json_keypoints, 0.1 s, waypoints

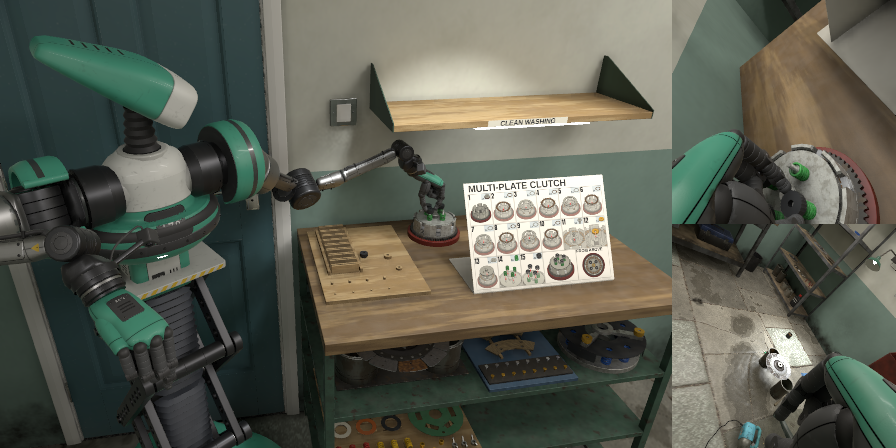R 485 -202 278, 13 2 -99, 97 21 13, 5, tips 15 32 125, 16 61 126, 7 43 74, -10 40 66, -21 39 59. L 141 842 111, -1 0 -100, -42 -91 0, 12, tips 15 -28 124, 15 -65 125, 7 -45 62, -10 -43 55, -22 -42 51. Base. Camera 1076 -389 801, -67 59 -44, 66 75 0
{"right": {"points": [469.3, -204.0, 396.9, 473.4, -204.4, 276.4, 497.2, -199.2, 279.7], "thumb": [14.9, 32.4, 124.6], "index": [15.6, 61.1, 125.7], "middle": [6.5, 43.1, 73.6], "ring": [-10.1, 40.1, 66.1], "little": [-21.2, 39.1, 59.4]}, "left": {"points": [141.7, 842.5, 230.5, 134.3, 828.2, 110.6, 147.7, 856.8, 110.5], "thumb": [14.5, -28.2, 124.3], "index": [15.0, -64.9, 125.5], "middle": [6.6, -44.6, 62.4], "ring": [-9.9, -43.4, 55.4], "little": [-21.8, -42.2, 51.0]}, "base": [0.0, 0.0, 0.000]}

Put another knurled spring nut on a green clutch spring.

{"right": {"points": [469.1, -205.3, 396.8, 472.8, -205.4, 276.2, 497.4, -199.8, 279.6], "thumb": [14.8, 32.5, 124.6], "index": [16.3, 61.3, 125.8], "middle": [6.5, 43.1, 73.7], "ring": [-10.1, 40.1, 65.9], "little": [-21.0, 39.1, 59.4]}, "left": {"points": [141.1, 846.4, 238.1, 137.5, 825.6, 118.8, 144.9, 858.3, 117.6], "thumb": [14.6, -27.8, 124.3], "index": [15.0, -67.9, 125.5], "ring": [-10.0, -42.6, 55.7], "little": [-21.7, -42.3, 51.1]}}
